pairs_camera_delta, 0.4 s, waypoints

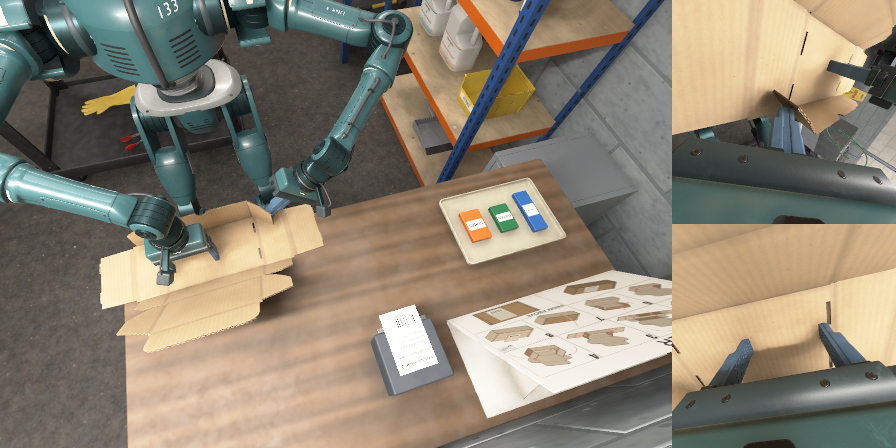R -322 85 799, -2 46 89, -95 28 -16, 87. L -153 -34 832, -69 50 52, -66 -14 -74, 0. Base. Camera 1623, 2 -45 -89

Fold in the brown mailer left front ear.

R: position x=-2 y=+6 z=+12 rotation rx=+0.3 ry=-0.4 rz=-0.3 | L: position x=-45 y=+25 z=-13 rotation rx=-0.1 ry=+0.0 rz=-0.3 | base forward=+0 left=+0 turn_left=+0.0
